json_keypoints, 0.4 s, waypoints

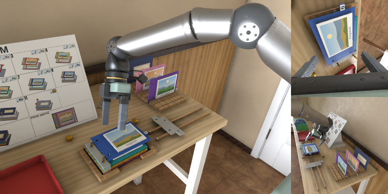R 538 397 82, -41 36 -84, -89 6 46, 110. Camera 51 685 536, 65 -54 -53, -61 -79 6
{"arm": {"points": [586.3, 353.4, 182.5, 595.0, 393.0, 52.3, 480.0, 401.0, 111.5]}}

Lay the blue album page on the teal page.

{"arm": {"points": [525.2, 406.4, 187.8, 580.9, 411.9, 63.5, 451.8, 415.0, 73.3]}}
